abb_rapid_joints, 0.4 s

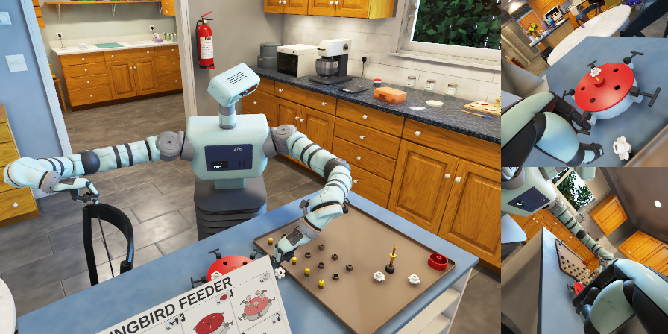R joints 57 83 -15 66 -87 135 56, 481 -411 201, 0 42 -91, -1 91 42, 0, tips 18 37 67, 15 40 105, 5 37 63. L joints 90 48 -57 60 136 -86 -8, 648 131 79, -17 -9 -98, -44 90 -1, 12, tips 12 -22 105, 13 -57 106, 5 -37 63. Torso joints 157. Base. Camera 1383 -22 752, -89 8 -45, 9 100 -1
T_ROB_R: MoveAbsJ [56.9,83.1,-14.9,65.6,-87.1,135.2,56.2], vmax, fine, tool0;
T_ROB_R: g_MoveTo 0.0;
T_ROB_R: Set_thumb [17.6,36.9,67.5];
T_ROB_R: Set_index [14.8,40.2,104.6];
T_ROB_R: Set_middle [4.9,36.6,62.9];
T_ROB_L: MoveAbsJ [90.5,48.0,-57.2,60.1,135.9,-85.9,-7.9], vmax, fine, tool0;
T_ROB_L: g_MoveTo 12.3;
T_ROB_L: Set_thumb [12.3,-21.9,104.6];
T_ROB_L: Set_index [12.9,-56.9,105.9];
T_ROB_L: Set_middle [4.9,-36.6,62.8];
Set_torso [156.9];
Set_base [0.0,0.0,0.0];

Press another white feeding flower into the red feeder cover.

T_ROB_R: MoveAbsJ [56.9,83.1,-14.9,65.5,-87.1,135.3,56.1], vmax, fine, tool0;
T_ROB_R: Set_thumb [18.2,37.2,67.2];
T_ROB_R: Set_index [14.8,40.0,104.5];
T_ROB_R: Set_middle [4.9,36.6,62.8];
T_ROB_L: MoveAbsJ [95.0,35.3,-55.4,33.0,148.9,-108.7,-21.4], vmax, fine, tool0;
T_ROB_L: g_MoveTo 12.6;
T_ROB_L: Set_thumb [12.3,-22.0,104.6];
T_ROB_L: Set_index [12.7,-57.2,105.9];
T_ROB_L: Set_middle [4.8,-36.5,62.8];
